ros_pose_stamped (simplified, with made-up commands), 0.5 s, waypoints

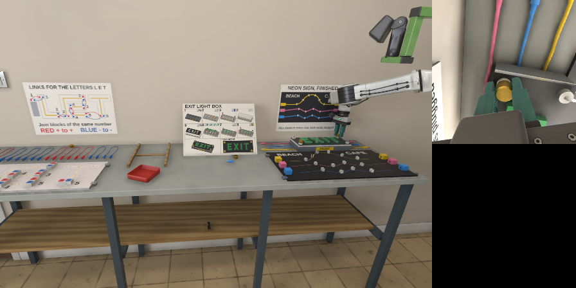R 870 40 70, 0 -1 -100, -93 -37 0, 24. Base. Camera -458 991 537, 93 -11 -36, -11 -99 2
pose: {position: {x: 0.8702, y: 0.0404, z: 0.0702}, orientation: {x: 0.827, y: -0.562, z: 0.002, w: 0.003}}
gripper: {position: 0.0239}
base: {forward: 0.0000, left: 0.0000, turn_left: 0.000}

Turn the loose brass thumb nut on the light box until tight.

pose: {position: {x: 0.8690, y: 0.0412, z: 0.0692}, orientation: {x: 0.645, y: -0.764, z: -0.002, w: 0.002}}
gripper: {position: 0.0389}
base: {forward: 0.0000, left: -0.0002, turn_left: 0.000}
